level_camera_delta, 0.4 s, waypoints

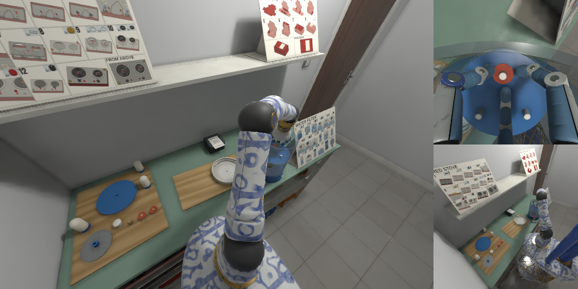R 349 568 602, 15 96 25, 51 15 -85, 37, tips 0 -27 147, 23 13 146, -23 13 146. Base. Camera 1622, 0 69 73, 100 0 0

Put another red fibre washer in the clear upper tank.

R496488496500500500504t500499500i502502500m498502500 B500500500
